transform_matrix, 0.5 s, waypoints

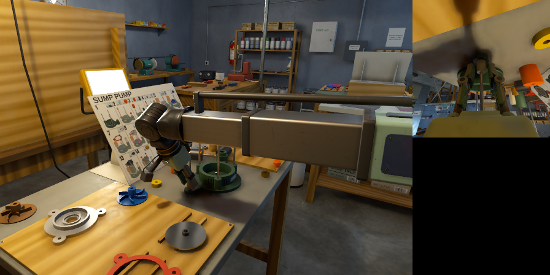R 776 -90 32, -11 -46 -88, 97 -24 0, 27. Base. Camera 372 487 406, 49 -81 -32, -86 -52 2
matrix: 0.213 0.970 -0.114 0.776 0.853 -0.242 -0.463 -0.090 -0.476 0.001 -0.879 0.032; gripper: 0.027
base: 0.000 0.000 0.000

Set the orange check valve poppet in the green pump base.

matrix: 0.254 0.959 -0.126 0.770 0.852 -0.283 -0.441 -0.102 -0.459 0.005 -0.889 0.183
